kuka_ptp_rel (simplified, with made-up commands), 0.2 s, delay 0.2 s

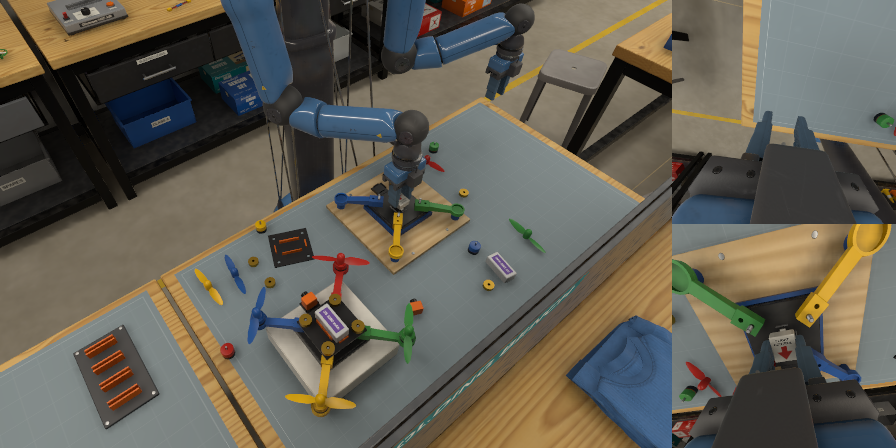R joints -38 5 99 0 -103 28, 385 21 869, 0 0 -100, 17 -98 0, 33. L joints 67 -9 121 0 -112 -57, 191 480 910, 0 0 -100, 18 -98 0, 33. Torso joints 748. Base. Camera 984 -478 1720, -55 29 -78, 47 88 0

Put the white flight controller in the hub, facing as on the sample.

R: PTP_REL {A1 0.06, A2 -0.12, A3 -0.35, A4 0.03, A5 0.49, A6 0.22}
R: GRIP(0.3)
L: PTP_REL {A1 -0.03, A2 -0.07, A3 0.11, A4 -0.01, A5 -0.02, A6 0.02}
